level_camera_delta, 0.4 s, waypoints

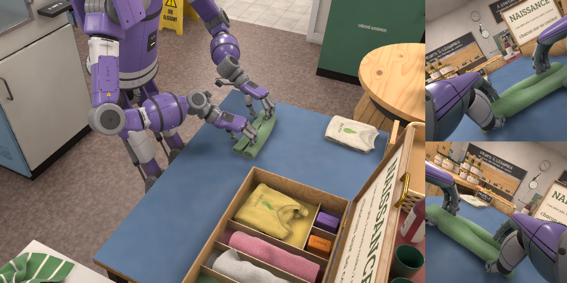R 114 870 993, 39 92 2, 87 -36 -35, 48, tips 15 16 124, 21 79 126, 4 79 125, -12 79 122. L 183 870 1122, 25 91 -34, -78 39 49, 33, tips 16 -25 123, 21 -72 125, 4 -74 125, -13 -72 122. Base. Camera 1699, 0 66 75, 100 0 0

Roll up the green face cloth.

R504500498498500497468t502526494i500484497m500491498r500494500 L503500499498500498490t501493499i500506499m500504499r500504500 B500500500
